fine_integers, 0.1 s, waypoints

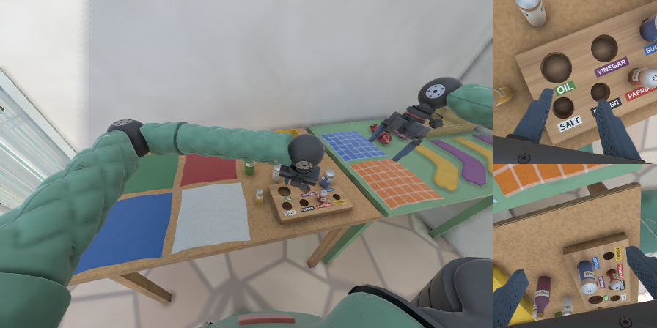R 522 -637 214, 2 29 -96, -100 5 0, 110. L 482 -275 140, 26 -19 -95, -58 -82 0, 48. Base. Head -12 42. Camera 141 -25 592, 72 -15 -68, -21 -98 0
52235,-63715,21360,-20014,21133,2985,11000,48230,-27540,14014,28598,-9097,4749,4829,0,0,0,-2096,7340

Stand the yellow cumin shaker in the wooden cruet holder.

52219,-63760,21318,-20010,21134,2984,11000,50702,-17134,12971,28838,-9173,3975,4829,4,-58,-6,-2155,7334
